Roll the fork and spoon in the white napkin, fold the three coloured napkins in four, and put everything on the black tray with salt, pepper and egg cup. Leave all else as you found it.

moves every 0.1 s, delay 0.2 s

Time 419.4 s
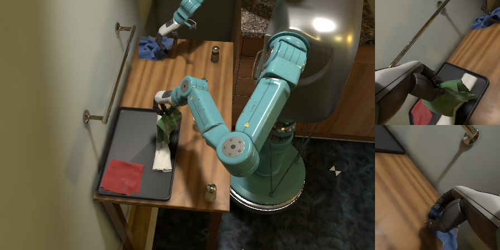C553 R478752550500600500401500489031t515524624i521570625m504570625e557671589 L481734436497600501593504463000t516460624i524446625m504446625e532677358

L496500476500487501500
L497500483500490501500
L498501489500493500500
hold
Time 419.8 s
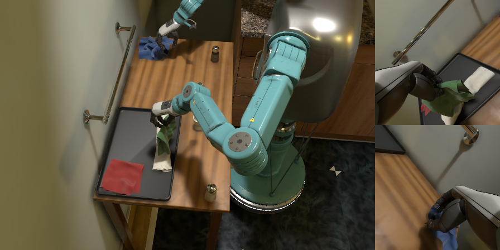C553 R478752550500600500401500489031t515524624i521570625m504570625e557671589 L479734424495600501599505484000t516460624i524446625m504446625e535668355

L500500498
hold
hold
hold
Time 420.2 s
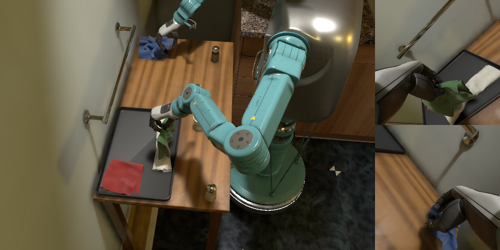C553 R478752550500600500401500489031t515524624i521570625m504570625e557671589 L478734422495600501599505491000t516460624i524446625m504446625e535666355

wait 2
L498501500
L496502500500500501500
L492504501500500502500
L489507502500500502500
L486508502500500503500
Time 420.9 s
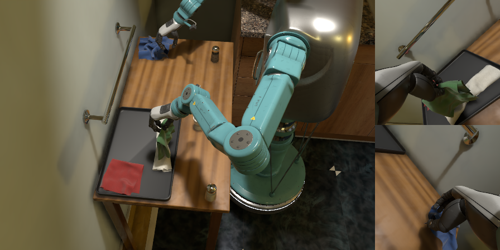C553 R478752550500600500401500489031t515524624i521570625m504570625e557671588 L478735421494600500599506490000t516460624i524446625m504446625e535667355

L484509502500500503500
L482509502500500503500
L482508501500500503500
L482507501500500503500
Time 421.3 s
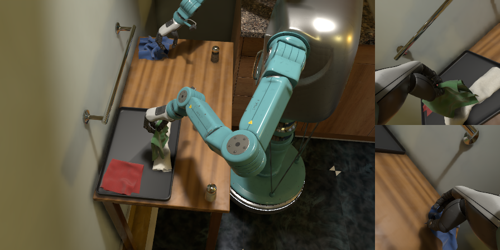C553 R478752550500600500401500489031t515524624i521570625m504570625e557671588 L472738422491600501599509490000t516460624i524446625m504446625e534674356

L481507502
L481507502501500502500
L482507502501500502500
L482507502500500503500
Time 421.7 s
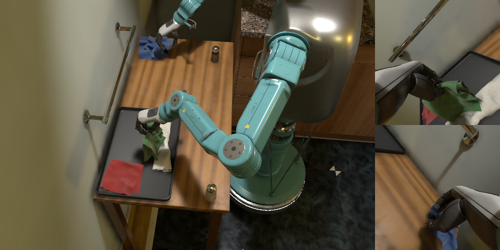C553 R478752550500600500401500489031t515524624i521570625m504570625e557671588 L464741423487599501599513490000t516460624i524446625m504446625e533681359

L482507501e494511508
L482508501500500502500e494510508
L482508502e494511509
L482510502
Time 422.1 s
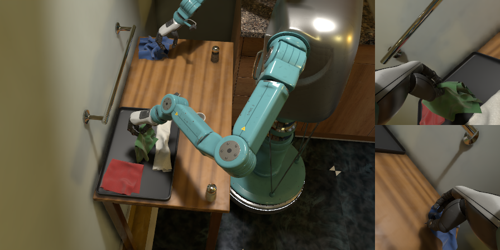C553 R478752550500600500401500489031t515524624i521570625m504570625e557671588 L456744424485599501598515490000t516460624i524446625m504446625e531686363

L483511502
L484512501500500499500
L484512501
L484512501500500499500
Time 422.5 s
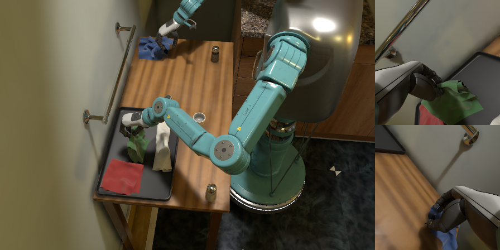C553 R478752550500600500401500489031t515524624i521570625m504570625e557671589 L449748425484599501598516490000t516460624i524446625m504446625e528691367

L485513501500500499500
L486514502500500498500
L487515501500500498500
L489516501500500498500
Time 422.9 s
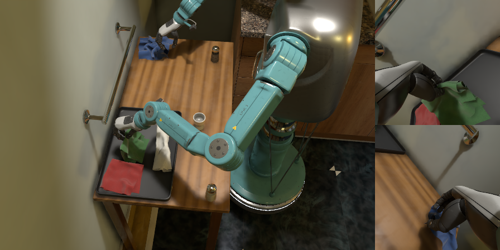C553 R478752550500600500401500489031t515524624i521570625m504570625e557671589 L442754425486599501598514490000t516460624i524446625m504446625e525696372

L490516501499500498500
L491518501499500497500
L491518501
L493516500500499498500
